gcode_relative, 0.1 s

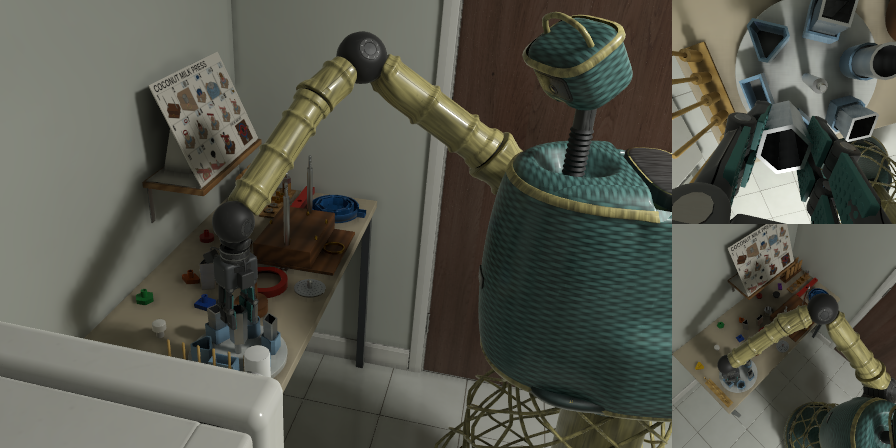R 734 80 164, 1 0 -100, -70 -71 0, 36. Camera 426 1236 1005, 7 -88 -46, -100 -9 2

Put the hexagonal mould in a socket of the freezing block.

G91 G1 X-8.5 Y0.3 Z-7.2 A-0.4 B0.1 C0.5 S28.0
